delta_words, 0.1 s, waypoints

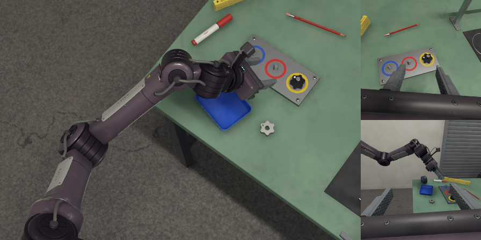R 267 1246 199, -72 7 69, 68 -11 72, 110. L 84 1370 571, 61 70 36, 53 -2 -85, 58. Camera 1528, -8 95 31, 100 9 0

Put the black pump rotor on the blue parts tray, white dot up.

R left 1 tipaway 0 L right 41 down 31 away 6 tipnear 2 tipleft 5
